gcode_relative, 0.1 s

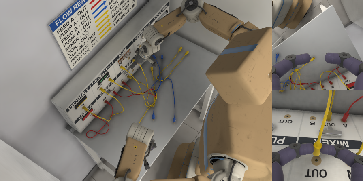R 548 -291 164, 46 -12 -88, 25 97 0, 8, tips 0 -13 130, 0 11 130. L 334 180 231, 9 -11 -99, 77 64 0, 22, tips 0 20 130, 0 -19 131. Base. Camera 134 492 1390, 25 -44 -86, -93 -35 -9

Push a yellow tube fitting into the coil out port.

T1 G91 G1 X3.5 Y-0.9 Z0.1 A-0.2 B0.4 C0.4 S0.0
T1 M100 (thumb) 0.0 1.5 -0.7
T1 M100 (index) 0.0 -1.2 -0.8
T2 G91 G1 X0.0 Y0.0 Z0.0 A0.0 B0.0 C0.0 S22.1
